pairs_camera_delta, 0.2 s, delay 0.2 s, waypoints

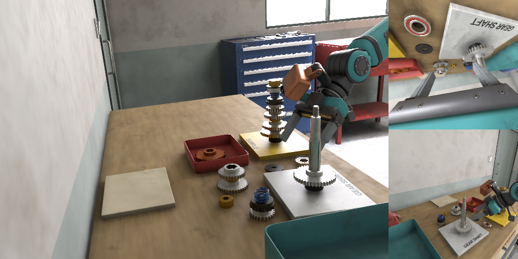R 253 27 830, -56 81 -16, 55 21 -81, 90. Camera 402, -8 -95 -32

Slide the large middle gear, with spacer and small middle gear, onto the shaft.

position x=-109 y=+18 z=+6 rotation rx=+1.0 ry=+5.9 rz=+2.3
